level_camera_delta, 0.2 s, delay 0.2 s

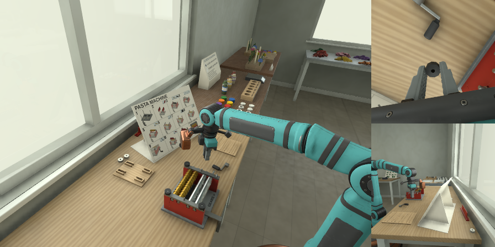R 136 655 780, 0 100 1, 19 1 -98, 24. Base. Camera 740, 3 53 85, 100 -6 0

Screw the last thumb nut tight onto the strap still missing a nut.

R514470431499435500476
